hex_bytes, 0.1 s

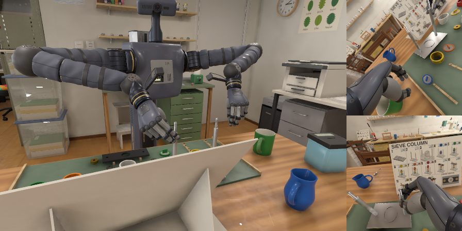R 5 244 548, 65 76 2, 2 1 -100, 5, tips 13 36 124, 25 56 126, 8 57 126, -10 41 58, -21 40 53. L 247 268 768, 0 100 -1, -4 0 100, 27, tips 15 -26 124, 23 -68 125, 7 -68 125, -10 -40 66, -21 -39 60. Base. Camera 411, 1 31 95, 100 -2 0

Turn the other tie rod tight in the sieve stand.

8017F27FA6CA7FF96BFFF8008008008008008008008008008008008007FA80D7F3800800800800800800B80800800800800800800800800800800800800800800800800800800
